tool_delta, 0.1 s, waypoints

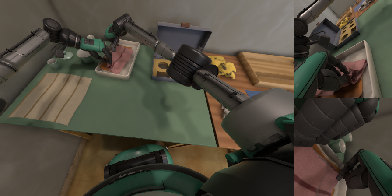R -166 373 596, 12 85 52, -94 -7 34, 0, tips 10 58 115, 20 38 121, 4 66 123, -12 53 122, -28 55 109. L -189 374 431, 28 95 14, -94 30 -15, 0, tips 15 -45 123, 22 -58 126, 1 -50 126, -12 -47 122, -28 -49 109. Base. Head -15 47. Camera 420, 5 87 50, 100 -6 0

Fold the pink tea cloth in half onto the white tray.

R500504501499498502500t505484510i501508504m500500503r500495500l500495500 L496501500497499499500t506466479i497522490m504511494r500500500l500500500 B500501500 E499502
